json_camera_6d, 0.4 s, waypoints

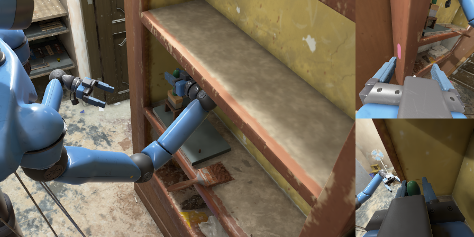R -17 -166 1438, -52 -46 72, 85 -33 41, 39. L -305 -93 1653, 93 36 2, -24 66 -72, 94. Base. Camera 2235, 4 -73 -68
{"right": {"position": [-0.017, -0.166, 1.438], "rotation": [-0.050, -0.823, -0.566, 0.850, -0.332, 0.409], "gripper": 0.039}, "left": {"position": [-0.305, -0.093, 1.653], "rotation": [0.275, -0.662, -0.697, -0.238, 0.656, -0.717], "gripper": 0.094}, "base": [0.000, 0.000, 0.000]}

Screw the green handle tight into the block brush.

{"right": {"position": [-0.025, -0.161, 1.432], "rotation": [-0.104, -0.790, -0.604, 0.540, -0.555, 0.633], "gripper": 0.000}, "left": {"position": [-0.306, -0.093, 1.653], "rotation": [0.275, -0.662, -0.698, -0.238, 0.656, -0.716], "gripper": 0.094}, "base": [0.000, 0.000, 0.000]}
